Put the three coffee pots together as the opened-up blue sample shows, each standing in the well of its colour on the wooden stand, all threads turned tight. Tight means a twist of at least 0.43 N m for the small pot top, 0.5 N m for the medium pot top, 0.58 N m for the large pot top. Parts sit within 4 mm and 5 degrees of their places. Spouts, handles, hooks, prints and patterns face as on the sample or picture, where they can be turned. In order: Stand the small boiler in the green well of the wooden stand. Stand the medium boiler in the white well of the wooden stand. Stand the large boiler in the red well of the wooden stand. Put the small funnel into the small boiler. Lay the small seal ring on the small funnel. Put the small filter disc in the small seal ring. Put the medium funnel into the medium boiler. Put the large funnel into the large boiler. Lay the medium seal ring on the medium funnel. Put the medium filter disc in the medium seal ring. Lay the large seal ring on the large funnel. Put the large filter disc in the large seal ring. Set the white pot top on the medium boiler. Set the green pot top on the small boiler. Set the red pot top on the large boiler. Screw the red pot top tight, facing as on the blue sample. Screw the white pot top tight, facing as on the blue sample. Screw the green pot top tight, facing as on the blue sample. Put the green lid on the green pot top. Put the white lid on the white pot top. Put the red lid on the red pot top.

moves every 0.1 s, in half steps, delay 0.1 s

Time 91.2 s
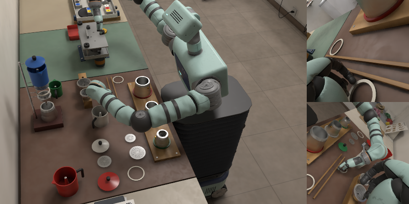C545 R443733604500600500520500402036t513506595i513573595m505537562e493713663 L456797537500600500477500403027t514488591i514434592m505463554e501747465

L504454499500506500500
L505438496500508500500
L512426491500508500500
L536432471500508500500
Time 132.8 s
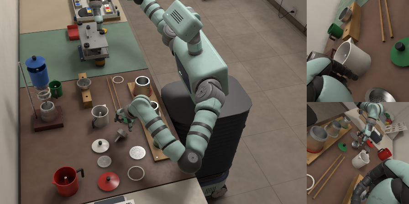C545 R443733604500600500520500402000t514533590i516542591m505536558e493713663 L478779486495600493579499439051t513504605i513418606m505463562e547756424

L496536491515508488500
L499534496512506491500
L502530499
L504522499
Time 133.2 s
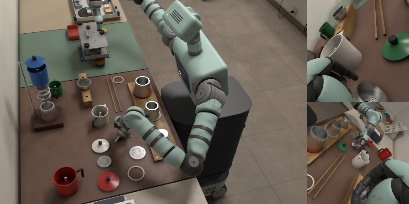C545 R443733603500600500520500402000t514533590i516542591m505536558e493713663 L477788484504600504576500435051t513504605i513418606m505463562e549763425

L503510501500500500500
hold
hold
L502500499t500498500i499502500
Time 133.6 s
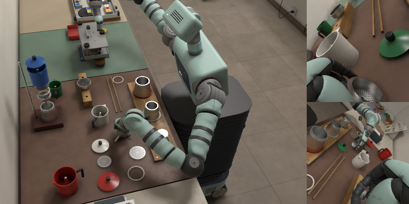C545 R443733603500600500520500402000t514533590i516542591m505536558e493713663 L477790485504600504576500435051t513504605i513418606m506463561e550764425

Lt500496500i499504500
Li500504500
Lt500497500i500503500
Lt500497500i500503500
Lt500497500i500504500
Lt500497500
Lt500497500i500503500
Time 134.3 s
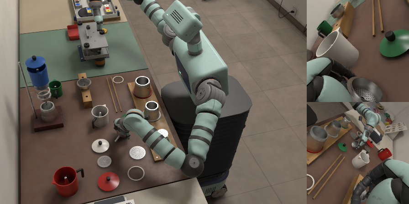C545 R443733603500600500520500402000t514533590i516542591m505536558e493713663 L477790484504600504576500435041t513498605i513425606m506463561e550764425

Lt500497500i500503500
Li500504500
Lt500497500
Li500499500
Lt500497500
Lt500497500
Li500499500
Lt500497500
Lt500497500i500499500
Lt500497500i500499500
Lt500497500
Lt500496500i500499500
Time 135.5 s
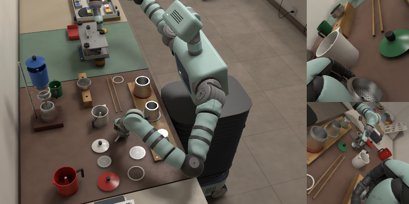C545 R443733603500600500520500402000t514533590i516542591m505536558e493713663 L477790484504600504576500435031t513489605i513426606m506463561e550764425

Lt500501500i500499500
Lt500496499i500504500
Lt501490499i501511500m500500498
Lt501482497i501518499m500500497
Lt501482497i501517499
Lt501481496i502519497m500500497
Lt501481496
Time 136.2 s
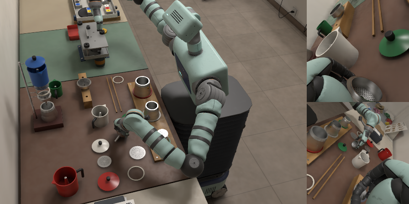C545 R443733603500600500520500402000t514533590i516542591m505536558e493713663 L477790484504600504576500435027t513486605i513429606m506463559e550765425

Li501519497m500500497
hold
hold
Lm500500498
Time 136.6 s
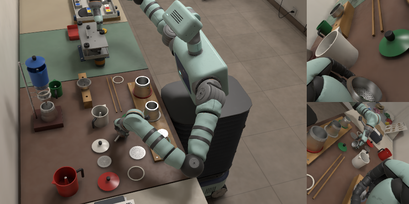C545 R443733603500600500520500402000t514533590i516542591m505536558e493713663 L477790484504600504576500435027t513486605i513430605m506463556e550765425

L502490499
L502482499
L503470501m500499499
L502456499501500497500
